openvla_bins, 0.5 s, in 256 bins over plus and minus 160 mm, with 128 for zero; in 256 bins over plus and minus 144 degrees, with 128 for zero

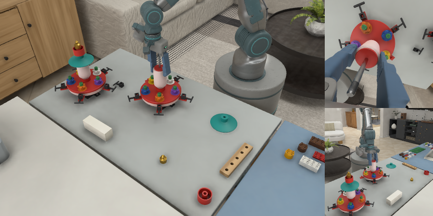R -32 -167 1276, 3 75 66, -80 -38 47, 54. Base. Camera 1640, -3 -74 -67

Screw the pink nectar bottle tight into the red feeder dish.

132 125 131 128 139 138 126 128 128 128
